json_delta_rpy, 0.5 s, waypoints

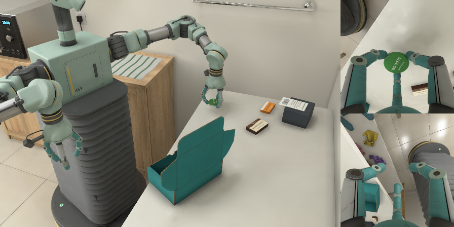R 391 -285 186, 7 0 -100, -87 50 -6, 56, tips 0 -36 146, 31 18 146, -31 18 147. L 435 465 61, 1 0 -100, -8 100 0, 47, tips 0 29 146, 28 -16 146, -29 -17 146. Base. Camera 1146 -580 848, -57 60 -56, 73 68 -3

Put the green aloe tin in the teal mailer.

{"right": {"position": {"x": -0.1, "y": 0.2, "z": 0.0}, "thumb": {"thumb_x": 0.0, "thumb_y": -0.1, "thumb_z": 0.0}, "index": {"index_x": -0.3, "index_y": -0.2, "index_z": -0.1}, "middle": {"middle_x": 0.1, "middle_y": 0.0, "middle_z": 0.1}}, "left": {"position": {"x": -0.1, "y": -0.6, "z": 68.3}, "rotation": {"roll": -0.1, "pitch": 0.5, "yaw": -0.4}, "grip": 0.23, "thumb": {"thumb_x": 0.0, "thumb_y": -11.1, "thumb_z": -4.0}, "index": {"index_x": -14.2, "index_y": 8.4, "index_z": -5.1}, "middle": {"middle_x": 14.8, "middle_y": 9.1, "middle_z": -5.5}}, "base": {"forward": -0.4, "left": -0.1, "turn_left": 0.0}}
